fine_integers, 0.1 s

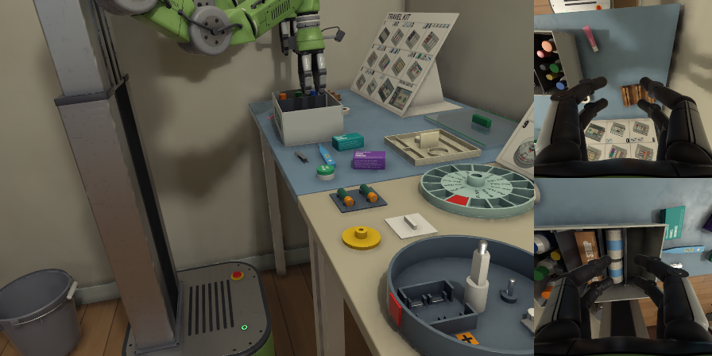R 424 -32 927, -1 -9 -100, -7 -99 9, 30, tips 18 -23 146, 18 23 147, -18 23 147, -18 -23 146. L 439 291 995, 0 0 -100, 8 100 0, 45, tips 19 30 147, 18 -30 146, -18 -31 146, -18 31 147. Base. Camera 167 -1030 1147, 10 91 -41, 98 -16 -11
42386,-3237,92736,30468,-1090,-102,2980,1838,-2297,14645,1842,2283,14693,-1842,2313,14666,-1843,-2286,14619,43939,29051,99511,-1305,-31374,76,4467,1887,3047,14658,1842,-3020,14648,-1842,-3098,14631,-1842,3104,14690,0,0,0

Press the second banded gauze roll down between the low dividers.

43668,-4243,91302,28974,-1167,-163,2980,1837,-2297,14640,1842,2340,14652,-1842,2336,14641,-1842,-2356,14628,44006,29087,99464,-1305,-31367,74,4457,1887,3057,14658,1842,-3036,14646,-1842,-3120,14631,-1842,3096,14696,1,1,-1
